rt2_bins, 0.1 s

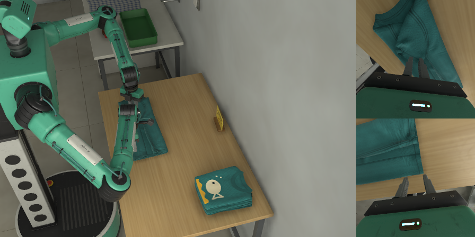R 421 -176 78, 0 0 -100, -1 -100 0, 41. L 473 84 78, 0 1 -100, 74 -68 0, 16. Base. Camera 319 -1431 1438, 18 70 -69, 96 -27 -3

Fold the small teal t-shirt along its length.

0 128 128 128 128 128 128 161 137 117 130 128 128 117 209 128 128 128
